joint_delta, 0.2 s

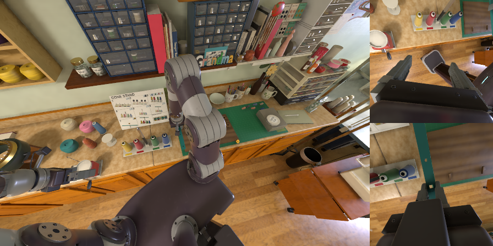R joints 13 17 33 119 -61 7 73, 360 -279 242, 12 -13 -98, -43 -90 6, 21. L joints 25 10 9 125 37 46 83, 360 223 385, 13 -41 -90, -69 -69 22, 94. Torso joints 984. Base. Head -38 56. Camera -2 -44 933, 44 -35 -83, -62 -79 0

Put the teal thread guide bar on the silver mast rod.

R458625268609568486345479 L500500500499500501500500 B500500500
